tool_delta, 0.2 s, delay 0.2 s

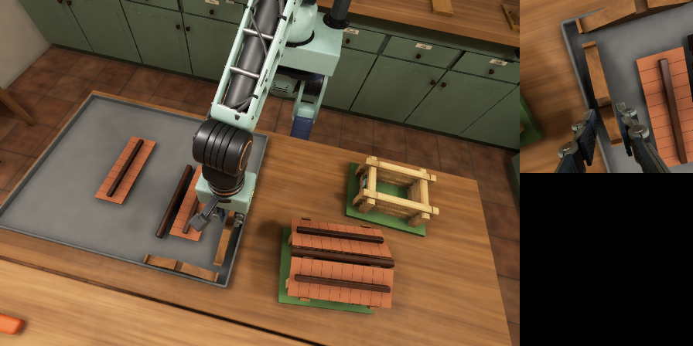R -29 581 208, 0 100 -1, -97 0 24, 27. Base. Camera 671, 7 87 49, 100 -8 0

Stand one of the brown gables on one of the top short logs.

R500500529
